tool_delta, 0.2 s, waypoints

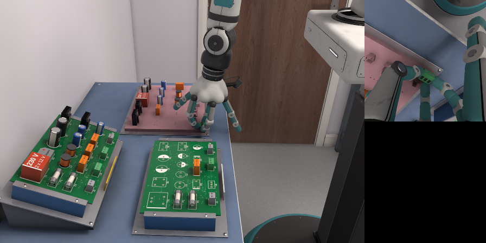R 53 500 837, -16 99 2, -41 -4 -91, 20, tips 0 -18 146, 100 -33 140, 11 16 146, -10 14 145, -100 -32 140. Base. Camera 516, -1 51 86, 100 1 0

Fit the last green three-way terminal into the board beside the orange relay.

R500500499500500500485t500504498i500500501m497495497r501499499l500500500 B500500500
